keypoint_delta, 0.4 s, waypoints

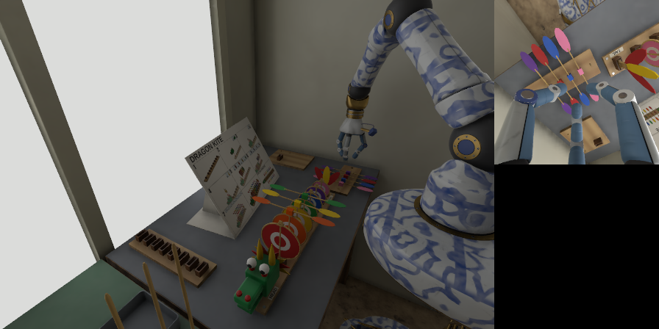R 378 452 917, -5 100 -9, -100 -4 7, 35, tips 0 -26 146, 22 13 147, -21 13 147. Base. Camera 592, -2 46 89, 100 4 0

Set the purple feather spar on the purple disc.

R548577578499501494491499496t500500500i500500500m500500500
